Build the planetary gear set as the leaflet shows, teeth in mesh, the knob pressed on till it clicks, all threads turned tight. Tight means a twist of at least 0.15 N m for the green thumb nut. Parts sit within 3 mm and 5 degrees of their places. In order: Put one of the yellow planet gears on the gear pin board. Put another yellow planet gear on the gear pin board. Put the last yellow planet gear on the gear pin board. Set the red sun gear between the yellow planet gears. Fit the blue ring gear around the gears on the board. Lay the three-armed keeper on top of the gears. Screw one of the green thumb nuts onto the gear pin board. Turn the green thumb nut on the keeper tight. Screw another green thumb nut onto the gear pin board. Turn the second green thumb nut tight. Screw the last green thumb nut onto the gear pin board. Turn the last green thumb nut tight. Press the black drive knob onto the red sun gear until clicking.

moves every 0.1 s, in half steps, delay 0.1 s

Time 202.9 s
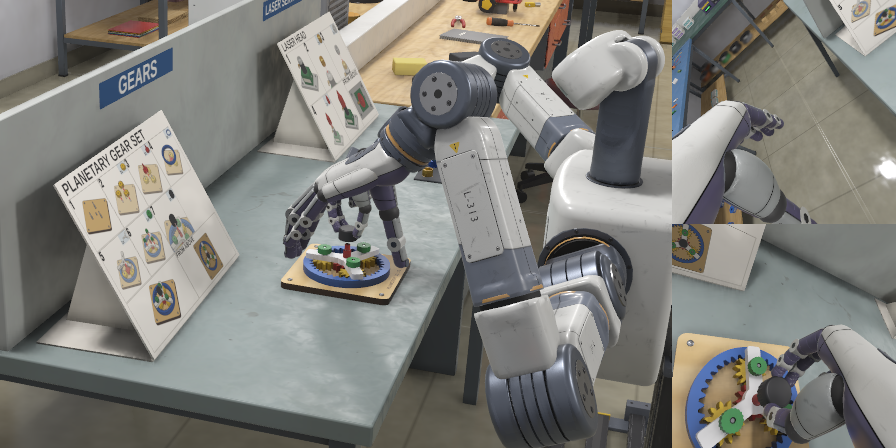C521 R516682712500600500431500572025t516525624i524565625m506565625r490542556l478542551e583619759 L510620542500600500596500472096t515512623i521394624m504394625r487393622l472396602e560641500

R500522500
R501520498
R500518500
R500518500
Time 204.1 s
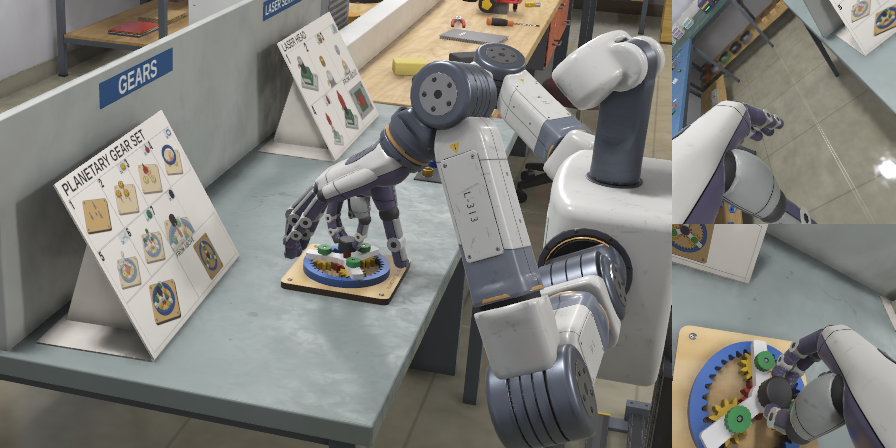C521 R516687712500600500431500572025t515525624i524565625m506565625r490542556l478542551e581622760 L510620542500600500596500472096t515512623i521394624m504394625r487393622l472396602e560641500

hold
hold
R500492500t501510498i499495499m500495498
Rt500499500i500499500m500499500
R500490500t500498500i500502500m500502500
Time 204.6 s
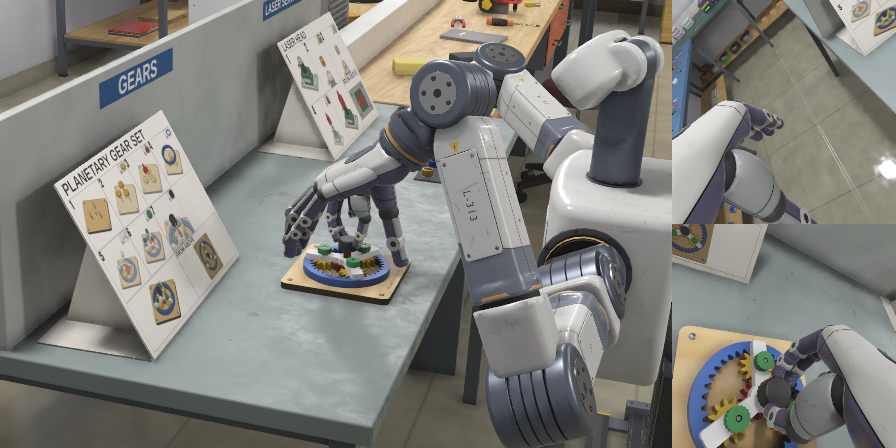C521 R516686712500600500431500572026t515525624i524566625m506565625r490542556l478542551e582622760 L510620542500600500596500472096t515512623i521394624m504394625r487393622l472396602e560641500

R501490498t500496500i500504500m500505500
R500478500t500491500i500512500m500513500r500499502l500499501
R503460504t500493500i500510500m500511500r500499504l500500503
R511434514l500499504
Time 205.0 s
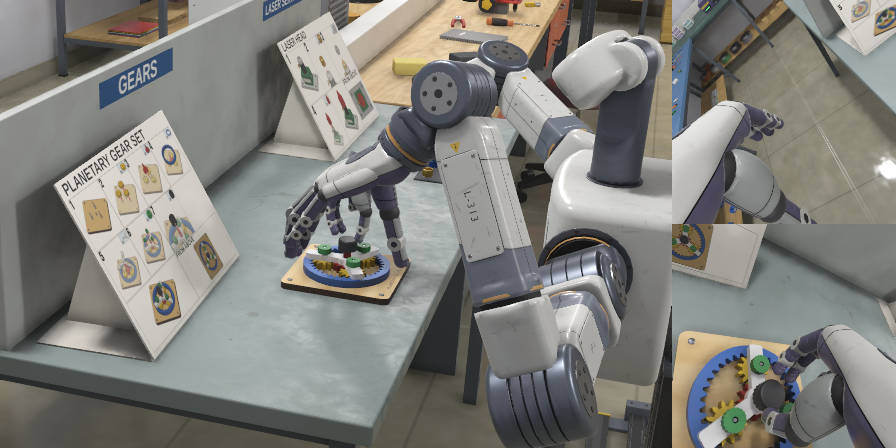C521 R516682712500600500431500572040t515518624i524574626m506574625r490542557l478541552e582621760 L510620542500600500596500472096t515512623i521394624m504394625r487393622l472396602e560641500

R520412527r500499507l501497504e550472511
R536412550r500499505l501498505e574484522
R548426570t500500501r500499505e591506533
R559450586r500500502e602532538
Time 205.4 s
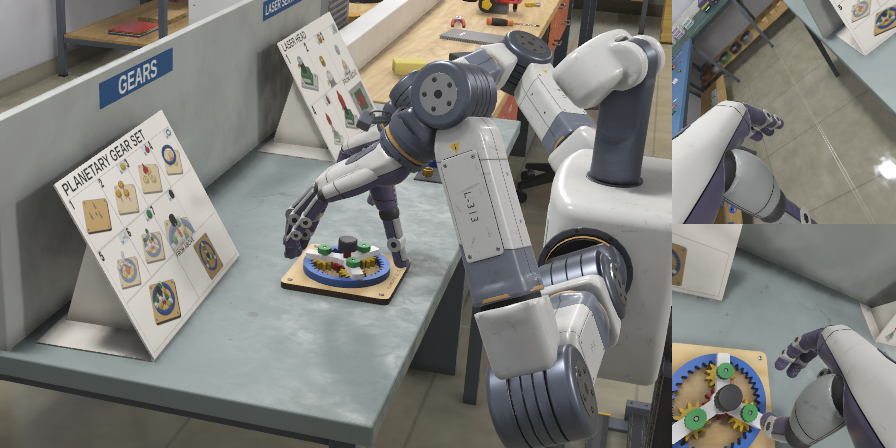C521 R521665719500600500431500572047t515516624i524577625m506578625r490540564l479539558e592616762 L510620541500600500596500472096t515512623i521394624m504394625r487393622l472396602e560641500

R561470589l500500501e602544533
R551486573l500500501
R536494550
R518500527
